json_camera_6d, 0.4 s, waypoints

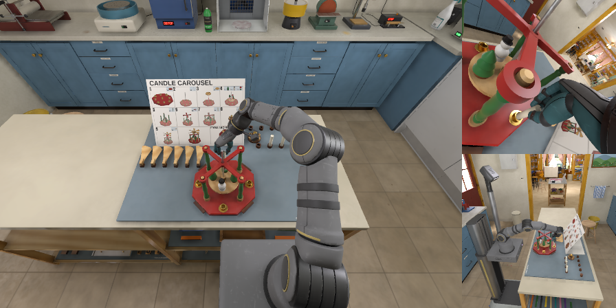R -28 -3 794, 0 62 79, -94 27 -21, 6, tips 13 28 104, 20 47 105, 5 48 105. Base. Head 0 52. Camera 721, 0 -62 -78
{"arm": {"position": [-0.028, -0.003, 0.794], "rotation": [0.342, 0.741, -0.578, -0.940, 0.267, -0.213], "gripper": 0.006, "thumb": [0.013, 0.028, 0.104], "index": [0.020, 0.047, 0.105], "middle": [0.005, 0.048, 0.105]}, "base": [0.000, 0.000, 0.000], "head": [0.002, 0.901]}

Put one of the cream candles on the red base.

{"arm": {"position": [-0.028, 0.000, 0.796], "rotation": [0.342, 0.741, -0.578, -0.940, 0.268, -0.213], "gripper": 0.000, "thumb": [0.013, 0.029, 0.104], "index": [0.020, 0.048, 0.105], "middle": [0.005, 0.048, 0.106]}, "base": [0.001, 0.000, 0.000], "head": [-0.014, 0.895]}
